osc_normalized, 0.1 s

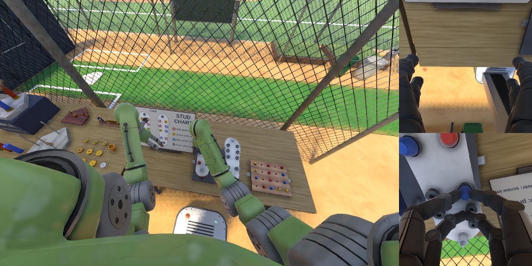R 479 69 195, 13 -2 -99, 16 99 0, 8, tips 18 -12 144, 18 12 144, -18 3 146, -18 -5 146. L 397 352 285, 0 0 -100, 0 -100 0, 126, tips 18 74 147, 18 -74 147, -18 -74 147, -18 74 147. Base. Camera 103 15 917, 56 10 -83, 18 -98 0

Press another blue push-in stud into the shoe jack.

[0.000, 0.000, 0.000, 0.000, 0.000, 0.000, 1.00, 0.000, 0.000, 0.000, 0.000, 0.000, 0.000, 0.000, 0.000, 0.000, 0.000, 0.000, 0.000, 0.000, 0.000, 0.000, 0.000, 0.000, 0.000, -1.00, 0.000, 0.000, 0.000, 0.000, 0.000, 0.000, 0.000, 0.000, 0.000, 0.000, 0.000, 0.000, 0.000, 0.000, 0.000]
